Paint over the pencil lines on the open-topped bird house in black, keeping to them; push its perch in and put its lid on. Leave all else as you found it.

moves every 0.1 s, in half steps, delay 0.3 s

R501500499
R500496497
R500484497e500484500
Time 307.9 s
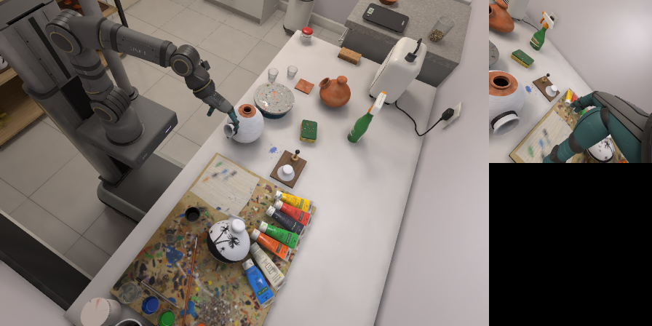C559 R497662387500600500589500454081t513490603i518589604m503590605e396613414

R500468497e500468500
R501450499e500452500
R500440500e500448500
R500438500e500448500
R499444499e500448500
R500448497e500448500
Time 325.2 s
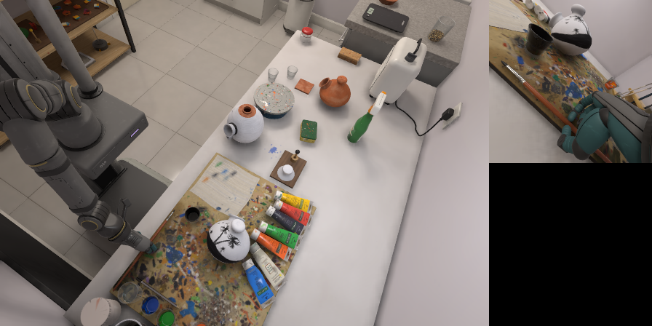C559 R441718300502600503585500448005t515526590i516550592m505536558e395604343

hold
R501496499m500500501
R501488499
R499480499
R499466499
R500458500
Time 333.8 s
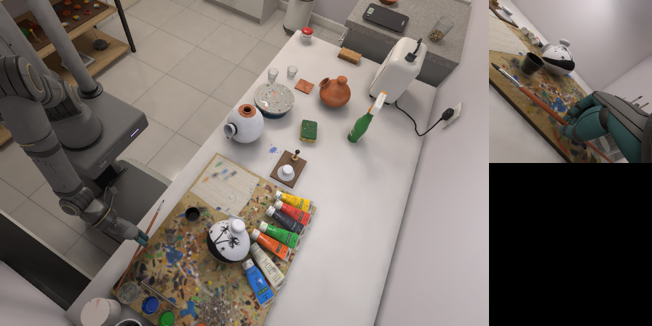C559 R439704303519598491585479452007t513533604i518550605m504554605e395597352

R507440496499508538500
R519446497485512537500
R524454497476514533500t501502499
R530460500469516531500
R535464503466514528500
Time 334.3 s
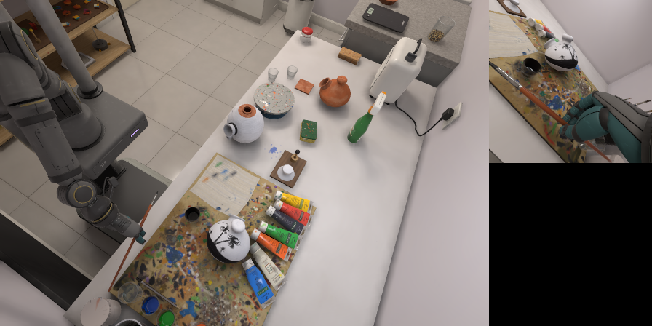C559 R439689303490600498586508450007t512532605i518550605m504554605e392589365

R538466506466514528500
R541466506466514528500
R543464509464514529500
R546466512464514529500
R549468515464514529500
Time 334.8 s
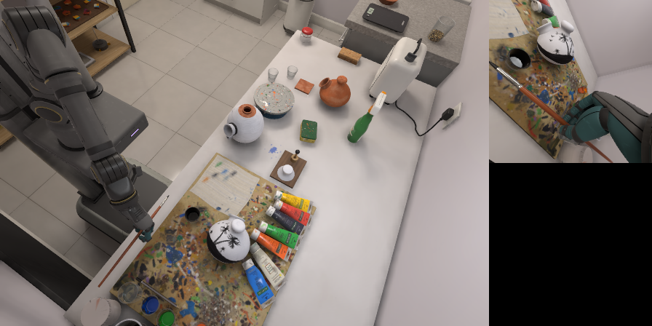C559 R445681303468592478578513438007t513533604i518550605m504554605e401589380

R550472517464514529500
R551476518464514529500
R553480520466512528500
R550484517467512527500
R546488515470510524500
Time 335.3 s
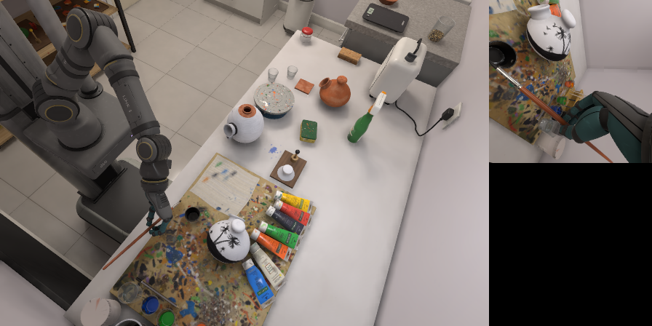C559 R454673305446574460568511427007t513533604i518550605m504554605e419601399

R536492513478508517500
R525494510485506513500
R512496505493504507500
hold
hold
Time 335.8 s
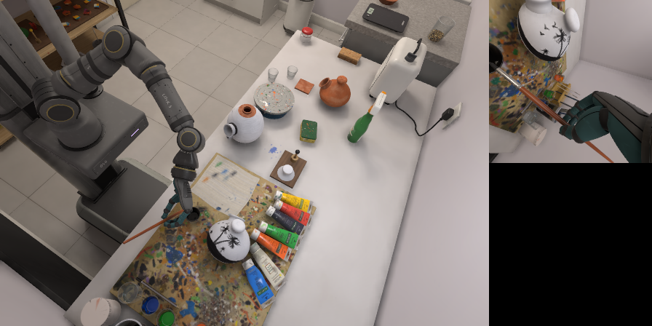C559 R463669309432555451561505421007t513533604i518550605m504554605e430618409

R500500497500500500500
hold
hold
hold
hold
hold
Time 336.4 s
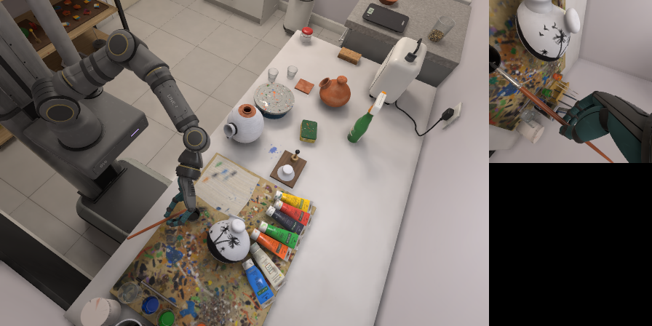C559 R465669310429551451559504419007t513533604i518550605m504554605e431620409

R497498497
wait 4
Re495482486
Re490466474
Re485454462
Re484456461
R501502499496500501500e492476473
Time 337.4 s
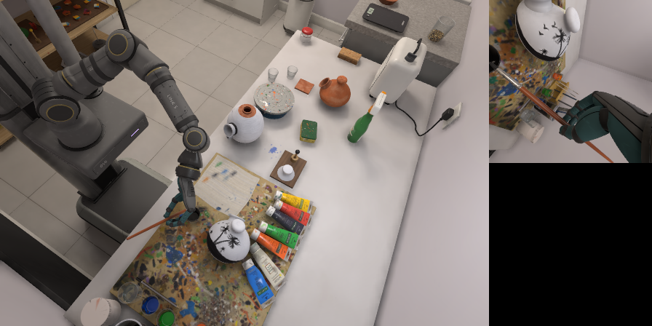C559 R465669309429551451559504419007t513533604i518550605m504554605e431620409

R501506501490502507500e505502493
R503510503484502509500
R503512503482504510500
R504512502485502508500
R503514503491502505500
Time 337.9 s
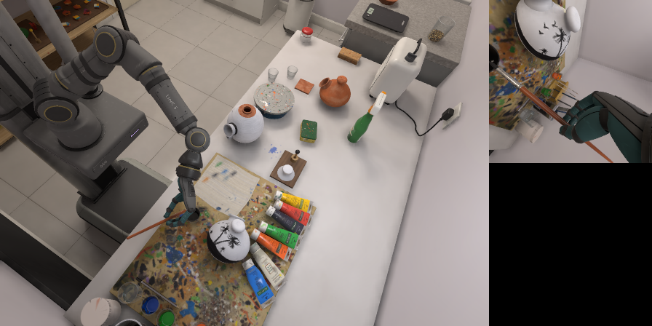C559 R465669309429549450559503419007t513533604i518550605m504554605e429613402

R504524504493500504500
R505536509494500505500
R508546512493500507500
R509550513493500507500
R508546512493500504500
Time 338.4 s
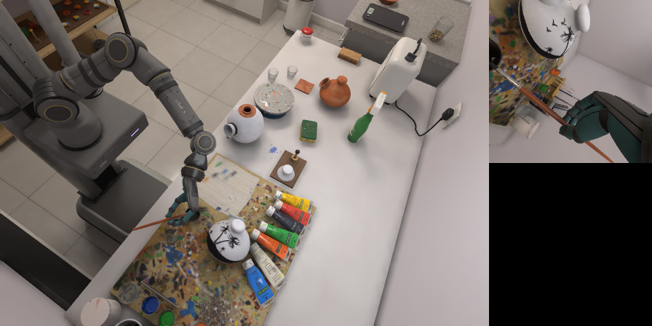C559 R466672310425539447557498418007t513533604i518550605m504554605e432619405

R507538507494500503500
R504524504
R503514503499500501500
hold
hold
